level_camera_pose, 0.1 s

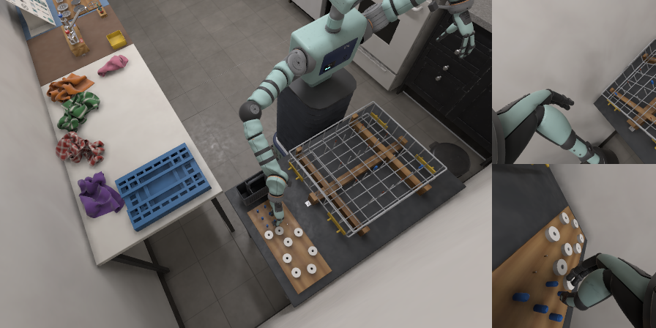R 8 1177 317, -33 94 -10, 28 0 -96, 20, tips 13 23 104, 20 56 106, 6 56 105. L 642 734 784, 0 100 0, -52 0 85, 81, tips 13 10 103, 18 -89 104, 3 -90 105. Base. Camera 2101, -9 89 44, 100 10 0
R502794329467594490528500404020t500500500i500500500m500500500 L660684446500600500448500585081t500500500i500500500m500500500 B500500500

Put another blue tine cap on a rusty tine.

R503795329467594490528500404020t500499500m500499500
